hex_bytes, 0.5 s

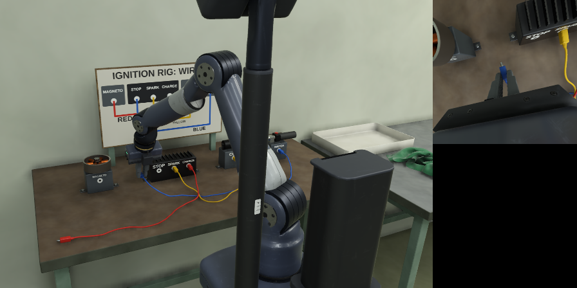R -244 607 1250, -17 94 30, 89 1 46, 12. Base. Camera 688, 1 37 93, 100 -2 0

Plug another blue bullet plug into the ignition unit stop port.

8358578457CB806888FFF800800800
